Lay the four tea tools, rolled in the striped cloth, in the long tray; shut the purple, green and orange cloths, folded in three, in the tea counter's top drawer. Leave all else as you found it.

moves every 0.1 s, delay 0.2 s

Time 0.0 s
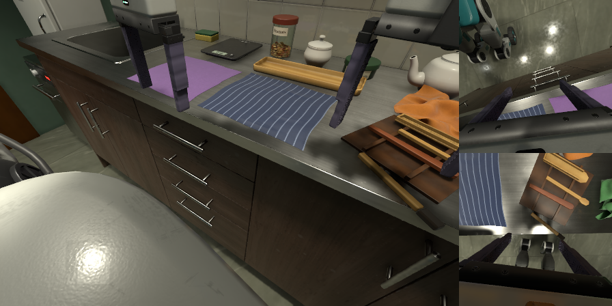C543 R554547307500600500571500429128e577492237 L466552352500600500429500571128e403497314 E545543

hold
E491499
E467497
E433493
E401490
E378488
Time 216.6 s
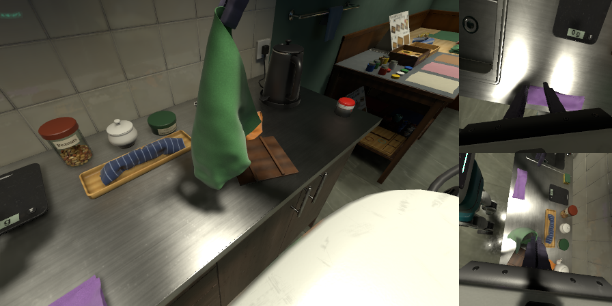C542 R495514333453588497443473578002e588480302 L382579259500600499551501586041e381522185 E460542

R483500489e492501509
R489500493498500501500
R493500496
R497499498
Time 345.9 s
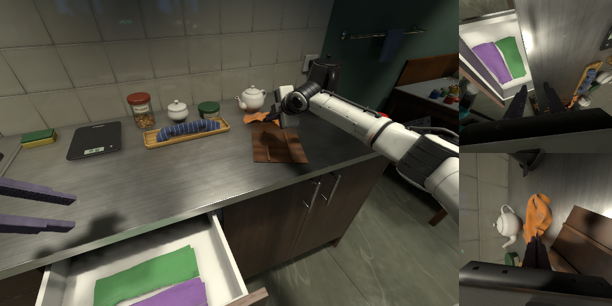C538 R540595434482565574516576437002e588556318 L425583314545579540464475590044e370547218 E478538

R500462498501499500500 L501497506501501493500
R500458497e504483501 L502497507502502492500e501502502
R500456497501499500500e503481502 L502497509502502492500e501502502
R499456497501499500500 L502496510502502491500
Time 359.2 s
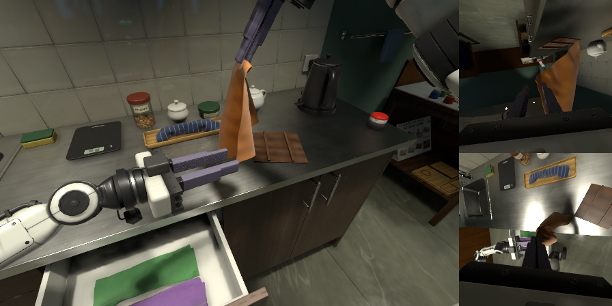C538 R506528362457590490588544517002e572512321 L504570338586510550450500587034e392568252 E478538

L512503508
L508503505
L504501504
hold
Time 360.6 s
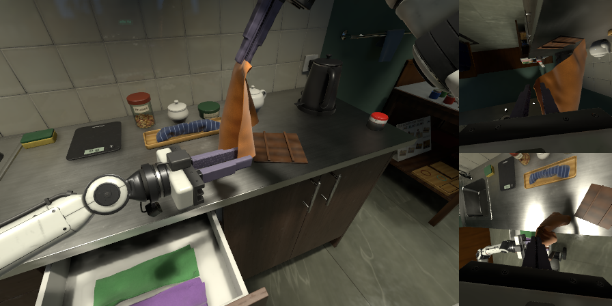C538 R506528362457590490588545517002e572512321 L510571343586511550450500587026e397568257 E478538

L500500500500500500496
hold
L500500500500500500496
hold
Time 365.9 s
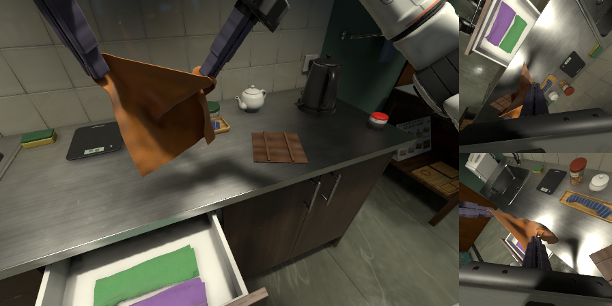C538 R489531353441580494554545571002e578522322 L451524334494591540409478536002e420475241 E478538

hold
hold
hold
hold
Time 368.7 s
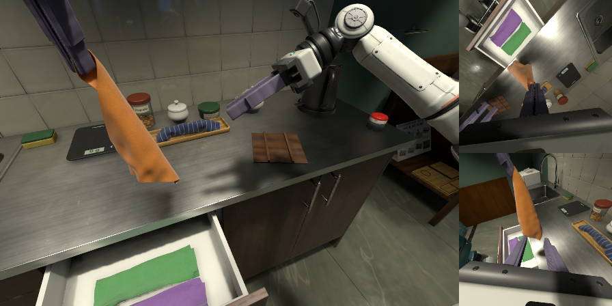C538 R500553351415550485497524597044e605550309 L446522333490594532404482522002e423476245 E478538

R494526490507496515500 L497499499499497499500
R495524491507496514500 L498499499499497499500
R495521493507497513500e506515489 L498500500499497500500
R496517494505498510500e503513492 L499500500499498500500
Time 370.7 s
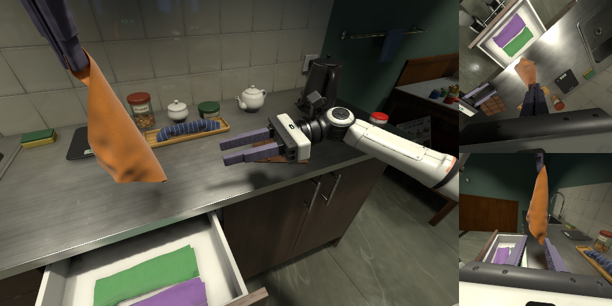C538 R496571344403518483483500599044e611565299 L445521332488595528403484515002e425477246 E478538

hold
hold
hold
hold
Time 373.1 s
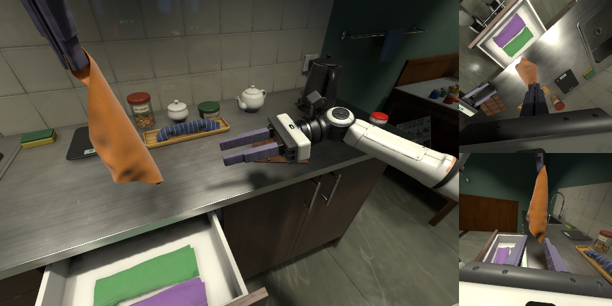C538 R496571344403518483483500599044e611565299 L445521332488595528403484515002e425477246 E478538

hold
hold
hold
hold
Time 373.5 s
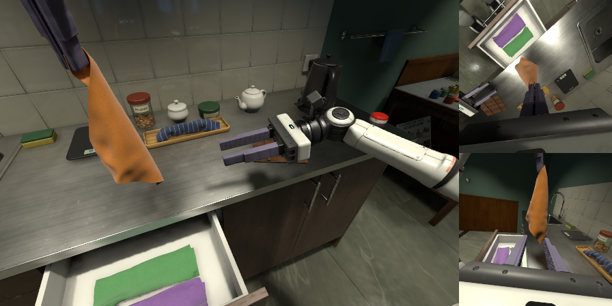C538 R496571344403518483483500599044e611565299 L445521332488595528403484515002e425477246 E478538

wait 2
L500500500500499499500
L500500500500498498500
L500500500500496497500
L501500500500494496500
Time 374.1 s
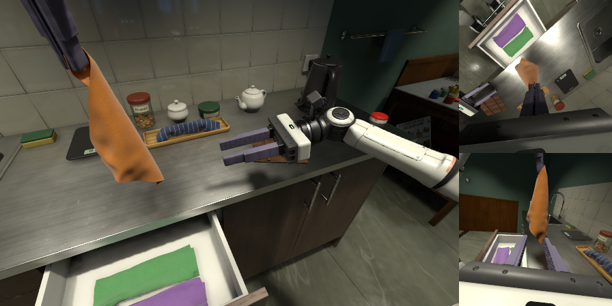C538 R496571344403518483483500599044e611565299 L445521332489595528402484514002e425477246 E478538

L501500500500492495500
L501500500500490494500
L500500501500488492500e494504503
L501499501500486491500e490507504
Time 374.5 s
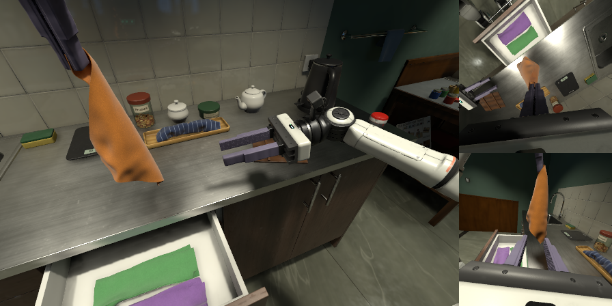C538 R496571344403518483483500599044e611565299 L445521332492596527400491504002e424478247 E478538

L501499500500486490500
L501500500500485490500
L501500501500485490500
L502500501500485490500
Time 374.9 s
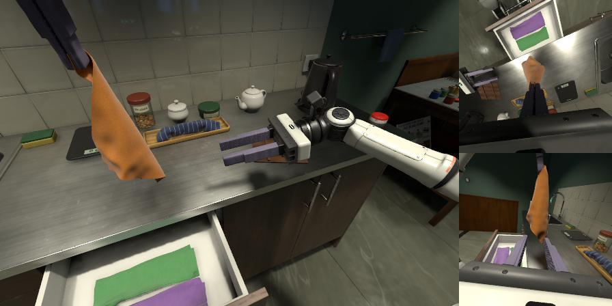C538 R496571344403518483483500599044e611565299 L445521333500597526402505483002e420480248 E478538

L502500501501485490500
L502500500501485490500e488503497
R500500500 L501499500500485490500
L501500501500485490500
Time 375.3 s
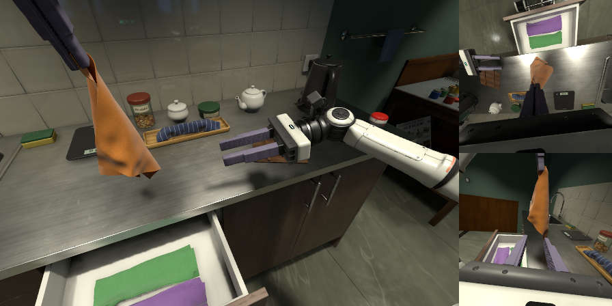C538 R496571344403518483483500599044e611565299 L446521333509596528410519461002e416481247 E478538

L502500501500485490500
L502499500500485490500
L501499500499485490500
L501500501498485490500e490506500
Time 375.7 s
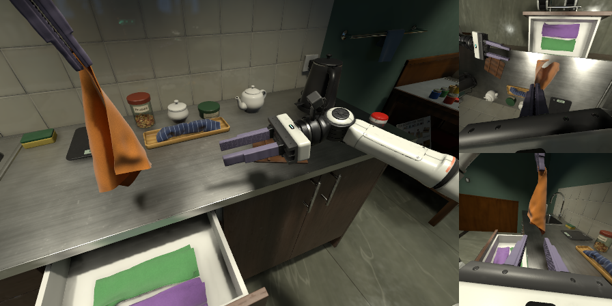C538 R496571344403518483483500599044e611565299 L447521333516594531425532442002e412481245 E478538

L502500501497486490500
L502500501495487489500
L502499501494487489500
L502499501494486489500e494509505
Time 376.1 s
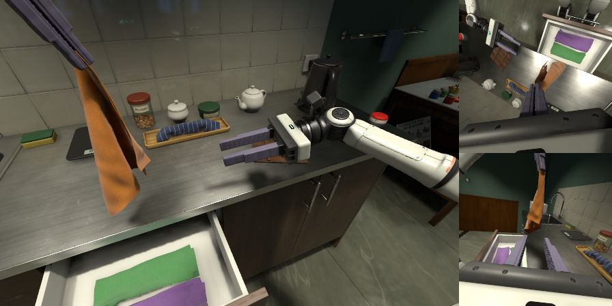C538 R496571344403518483483500599044e611565299 L448521334525592531448540424002e409484245 E478538

L502500501495486490500
L501500501495486490500e492509503
L502500500494487489500
L502500501494487489500
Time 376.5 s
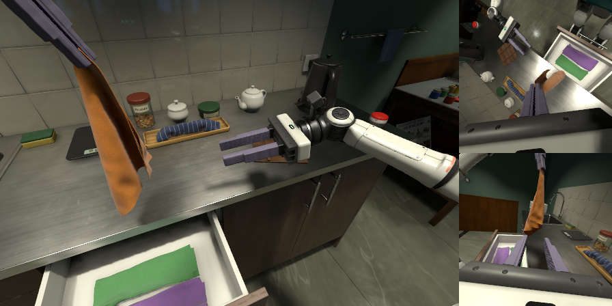C538 R496571344403518483483500599044e611565299 L448520334533590529472539412002e407487247 E478538

L502499501494486489500e490508501
L502500501495486489500
L502500501495487490500
L502500501495488490500e492507499
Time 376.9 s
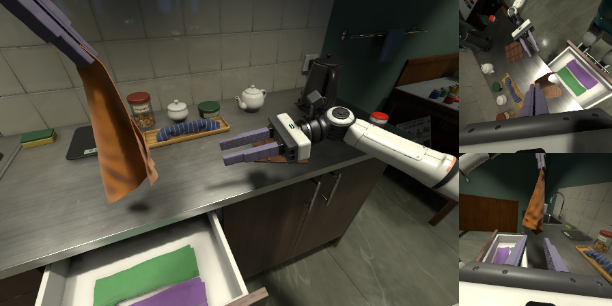C538 R496571344403518483483500599044e611565299 L449520334541587529495534406002e403490247 E478538

L502500500495489491500
L501500500496490492500e490510500
L501499500497492494500
L501500501498494495500
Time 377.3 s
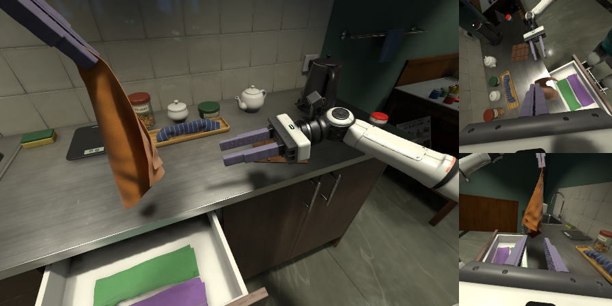C538 R496571344403518483483500599044e611565299 L450520335547583530516526405002e399493247 E478538

L501499501498496496500
L501500500499498498500
hold
hold
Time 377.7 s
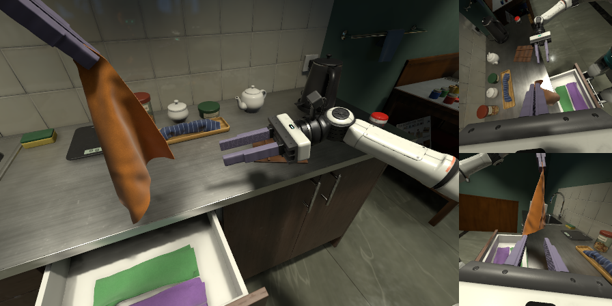C538 R496571344403518483483500599044e611565299 L450520335551580532525521406002e398495246 E478538

hold
hold
hold
hold
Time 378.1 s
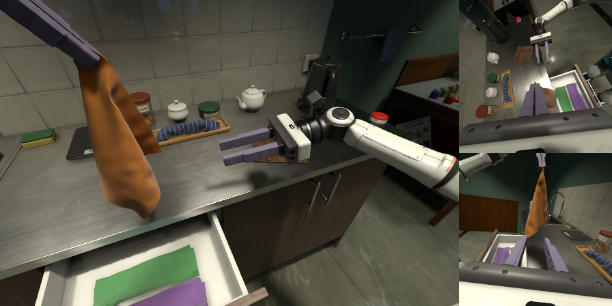C538 R496571344403518483483500599044e611565299 L450520335550580532526521406002e398495246 E478538

hold
hold
hold
hold
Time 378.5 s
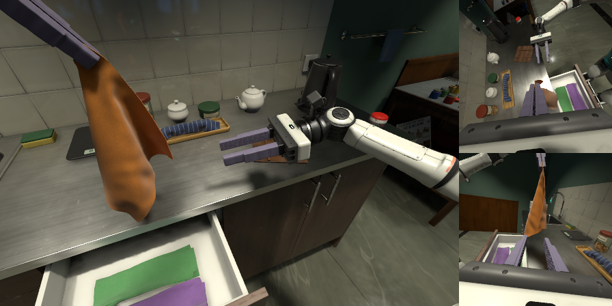C538 R496571344403518483483500599044e611565299 L450520335550580532525521406002e398495246 E478538

hold
hold
hold
hold
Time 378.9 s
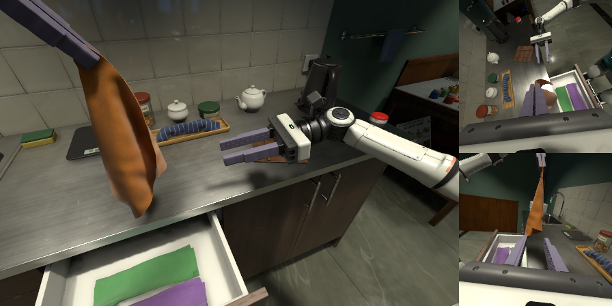C538 R496571344403518483483500599044e611565299 L450520335550580532525521406002e398495246 E478538

hold
hold
hold
hold
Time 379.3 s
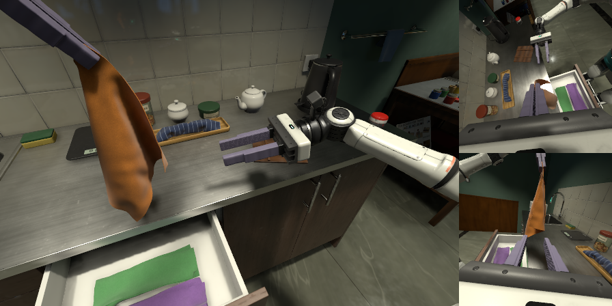C538 R496571344403518483483500599044e611565299 L450520335550580532525521406002e398495246 E478538

hold
hold
hold
hold
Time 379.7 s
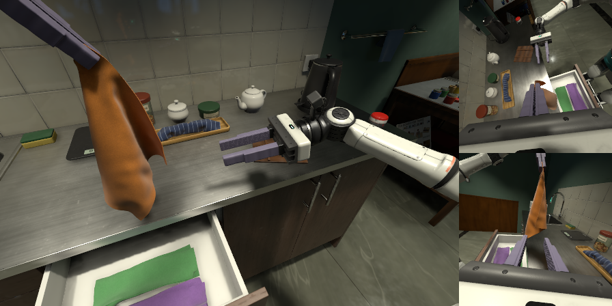C538 R496571344403518483483500599044e611565299 L450520335550580532525521406002e398495246 E478538

hold
hold
hold
hold
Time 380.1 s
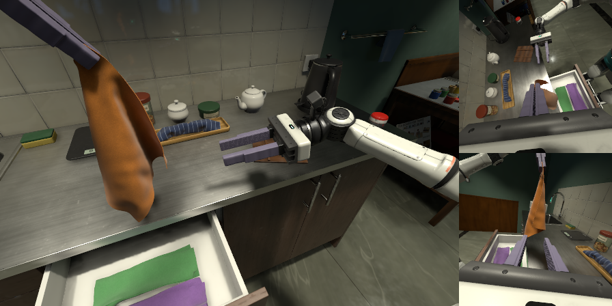C538 R496571344403518483483500599044e611565299 L450520335550580532525521406002e398495246 E478538

hold
hold
hold
hold
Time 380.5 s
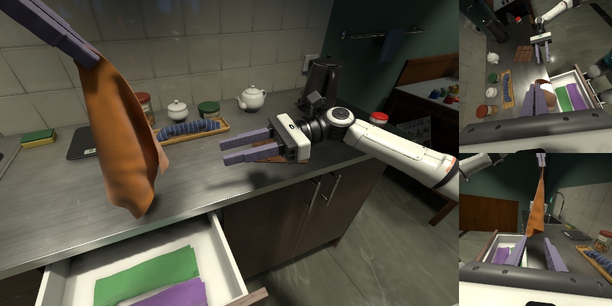C538 R496571344403518483483500599044e611565299 L450520335550580532525521406002e398495246 E478538

hold
hold
hold
hold
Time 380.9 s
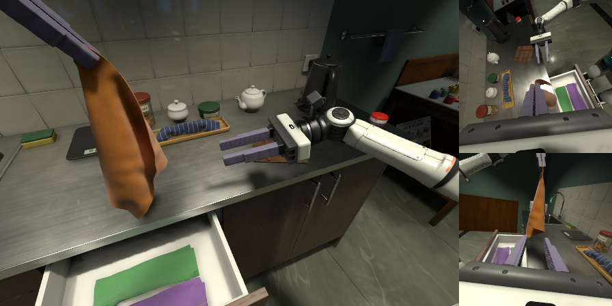C538 R496571344403518483483500599044e611565299 L450520335550580532525521406002e398495246 E478538

hold
hold
hold
hold
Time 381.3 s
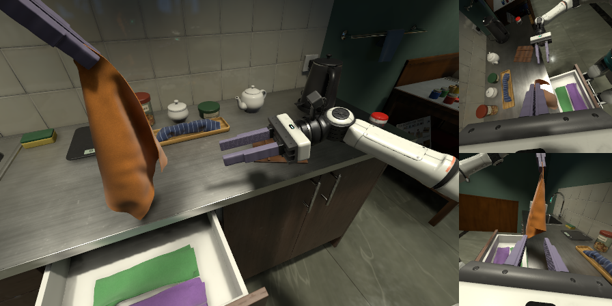C538 R496571344403518483483500599044e611565299 L450520335550580532525521406002e398495246 E478538

hold
hold
hold
hold
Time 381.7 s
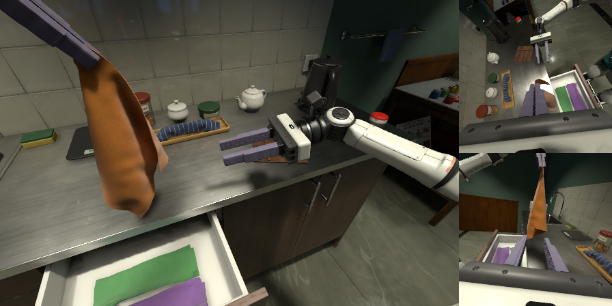C538 R496571344403518483483500599044e611565299 L450520335550580532525521406002e398495246 E478538

hold
hold
hold
hold
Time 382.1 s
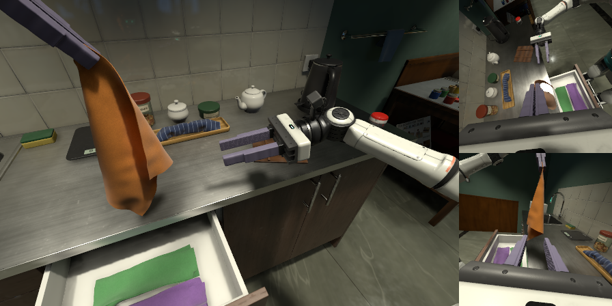C538 R496571344403518483483500599044e611565299 L450520335550580532525521406002e398495246 E478538

hold
hold
hold
hold
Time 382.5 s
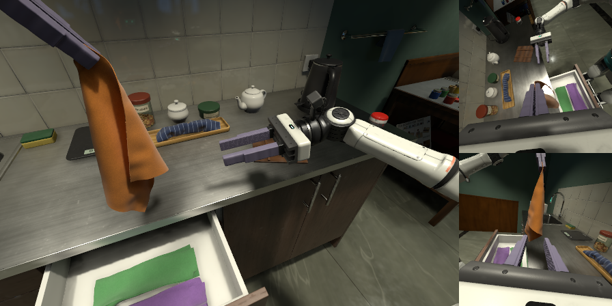C538 R496571344403518483483500599044e611565299 L450520335550580532525521406002e398495246 E478538

hold
hold
hold
hold
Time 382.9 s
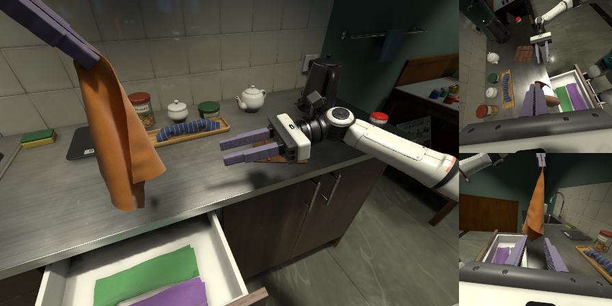C538 R496571344403518483483500599044e611565299 L450520335550580532525521406002e398495246 E478538

hold
hold
hold
hold
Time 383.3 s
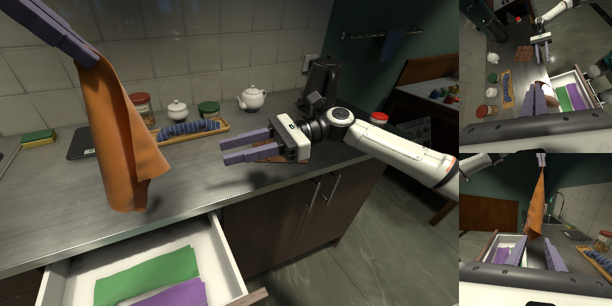C538 R496571344403518483483500599044e611565299 L450520335550580532525521406002e398495246 E478538

hold
hold
hold
hold
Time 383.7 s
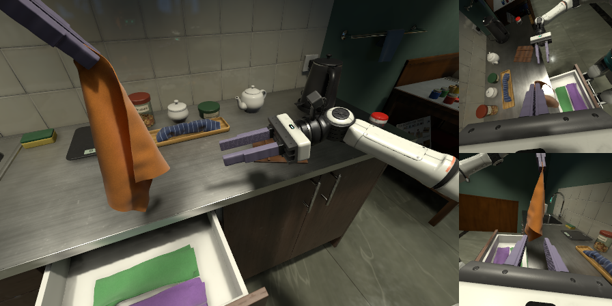C538 R496571344403518483483500599044e611565299 L450520335550580532525521406002e398495246 E478538

hold
hold
hold
hold
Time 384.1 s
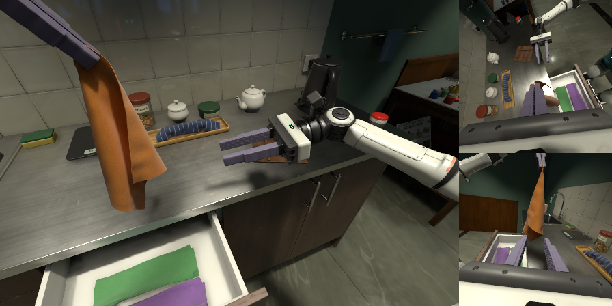C538 R496571344403518483483500599044e611565299 L450520335550580532525521406002e398495246 E478538

hold
hold
hold
hold
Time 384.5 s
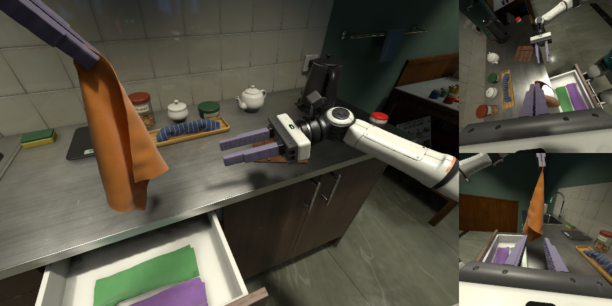C538 R496571344403518483483500599044e611565299 L450520335550580532525521406002e398495246 E478538

hold
hold
hold
hold
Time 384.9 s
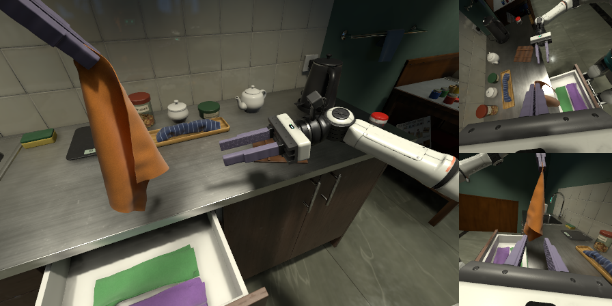C538 R496571344403518483483500599044e611565299 L450520335550580532525521406002e398495246 E478538

hold
hold
hold
L500500500500499500500
R500500500500501500500 L500500501
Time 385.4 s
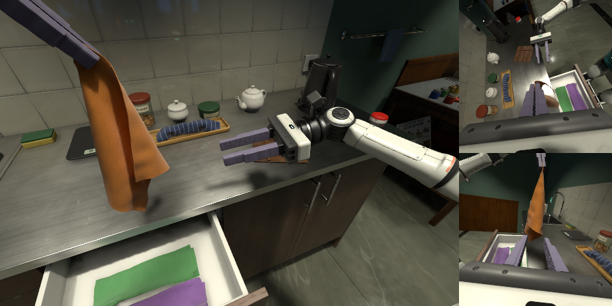C538 R496571344403518483483500599044e611565299 L450520335550580532525521406002e398495246 E478538

R499500499500502500500 L500500502499498500500
R498500498500502500500 L501500502499497500500
R498500498500503500500 L502500502499496500500
R498499498500504501500 L502499503499495500500
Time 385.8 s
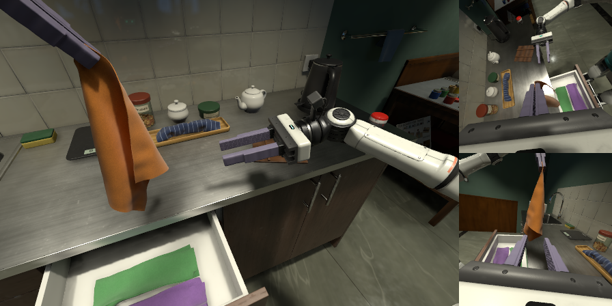C538 R496571344403518485485500599044e612564298 L451520335550580532528521406002e398494246 E478538

R497499497500505501500 L502499504499493501500
R497499497500506501500 L502500505499492501500
R496499497501507501500 L503500506498492500500
R496499497501507501500 L503500506498491500500
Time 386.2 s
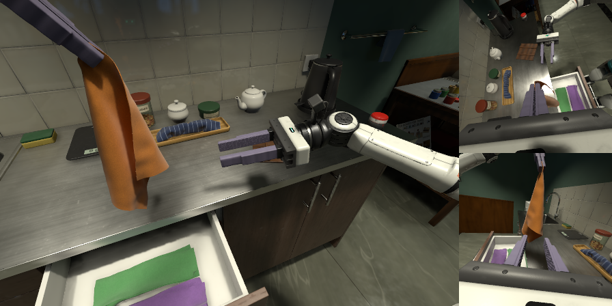C538 R494571343402517492492500600044e615563296 L451520337546581535536519409002e400492246 E478538

R496499497500507501500 L503500506498490501500
R496499496500508501500 L503499506498490501500
R495499496500508501500 L503499507498490501500
R495499496500508501500 L503500507499490501500
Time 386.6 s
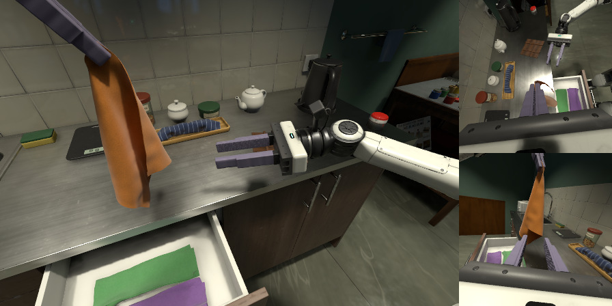C538 R493570342401516503503500600044e618561292 L453520339540583539548517414002e403490247 E478538

R495499496500508500500 L503500507499490500500
R495499496500508500500 L503500506498490500500
R495499497500508501500 L503500507498490501500e514491502
R496499497500508501500 L503499507498490501500
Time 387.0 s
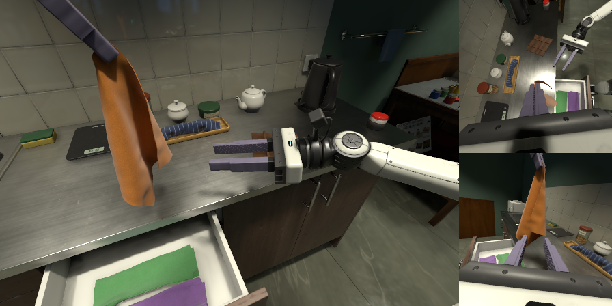C538 R490570340402515515515499599044e621557290 L454520342534584542560515422002e407488248 E478538

R495499496500507501500 L504499506498489501500
R495498495500507501500 L503500506498490500500
R494497495501506501500 L502500506499492500500
R495497496501505501500 L502500505499493500500
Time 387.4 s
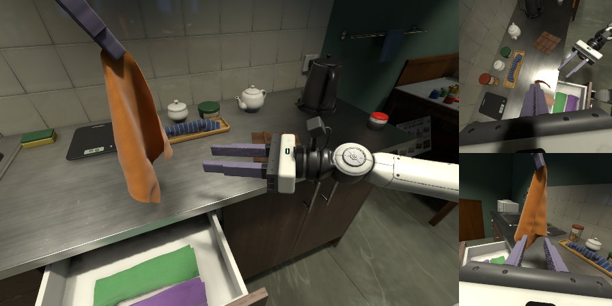C538 R488570338404513526527500596044e621551291 L456520345526586544572513432002e413484249 E478538

R498501498500505500500 L502499504499493501500
R500501498499506500500e498488505 L502500504499493501500
R499501498500506500500 L503500505499493500500
R497500498500505500500 L502500505499494500500
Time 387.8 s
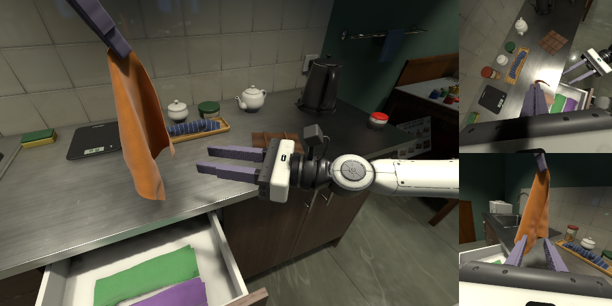C538 R487569337407512535535500594044e620544294 L457519347520587545579512440002e417483251 E478538

R497501498500504500500 L501500504499494500500
R498500498500504500500 L502500503499495500500
R498500498500503500500 L501499502499497501500
L501500501499498501500
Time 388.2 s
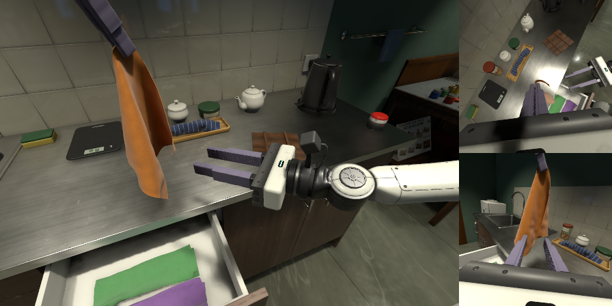C538 R486569336410512542542500591044e619543297 L457520349516588545584511447002e421483252 E478538

R499500499500501500500 L500500501500498500500
L500500501
hold
hold
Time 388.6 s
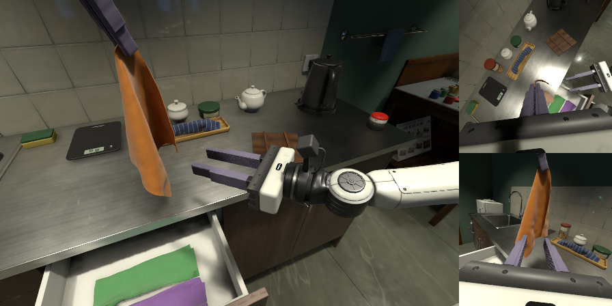C538 R485569336411511544544500590044e618543298 L458520350514588545586512450002e422483253 E478538

hold
hold
hold
hold
